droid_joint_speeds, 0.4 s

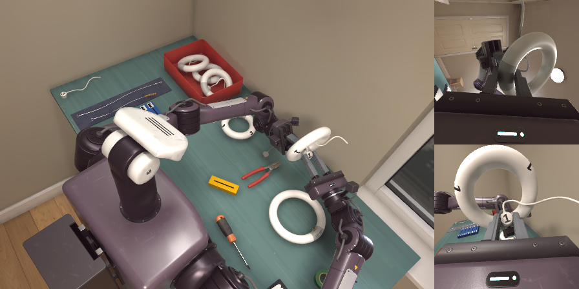R joints 25 46 -19 99 -39 33 -126, 571 -111 294, 34 93 11, 94 -34 -6, 24. L joints 71 4 -67 27 -73 83 -90, 582 -76 277, -24 -90 35, -4 37 93, 29. Torso joints 693. Base. Camera -76 -290 1134, 45 38 -81, 73 -68 8

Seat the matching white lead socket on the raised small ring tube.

[0.00, 0.00, 0.00, 0.00, 0.00, -0.01, 0.01, 0.69, 0.00, 0.00, 0.00, 0.00, 0.00, 0.00, 0.00, 0.99, 0.000, 0.000, 0.000, 0.000]
